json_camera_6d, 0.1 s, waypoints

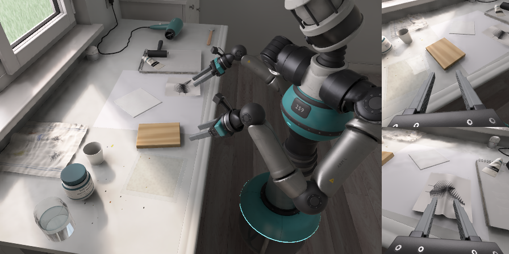R 22 -212 1315, -81 48 33, -9 -66 74, 38. L 21 17 956, -65 22 72, 52 -57 64, 50. Camera 756, 0 -74 -67
{"right": {"position": [0.022, -0.212, 1.315], "rotation": [-0.576, -0.573, -0.583, -0.092, -0.663, 0.743], "gripper": 0.038}, "left": {"position": [0.021, 0.017, 0.956], "rotation": [-0.554, -0.790, -0.261, 0.515, -0.572, 0.638], "gripper": 0.050}}

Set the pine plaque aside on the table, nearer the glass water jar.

{"right": {"position": [0.017, -0.232, 1.297], "rotation": [-0.577, -0.572, -0.583, -0.093, -0.663, 0.743], "gripper": 0.038}, "left": {"position": [0.015, 0.020, 0.962], "rotation": [-0.551, -0.790, -0.270, 0.519, -0.577, 0.630], "gripper": 0.050}}
